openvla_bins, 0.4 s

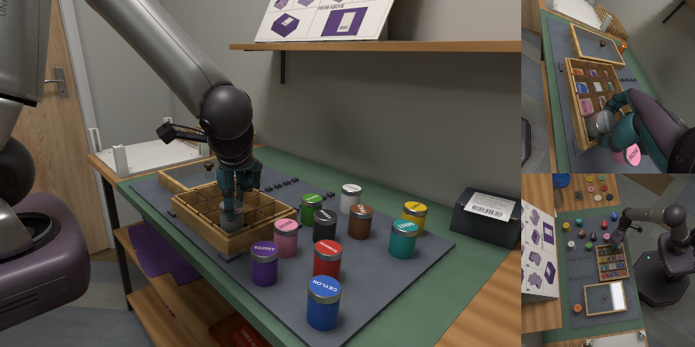R -55 66 640, 0 93 36, 9 -36 93, 41, tips 15 17 124, 24 73 125, 6 71 125, -10 43 56, -22 42 51. Base. Camera 394, -1 -93 -37

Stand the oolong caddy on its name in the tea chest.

128 140 132 128 128 128 69 128 128 128 128 128 128 128 128 128 128 128 128 128 128 128 128 128 128
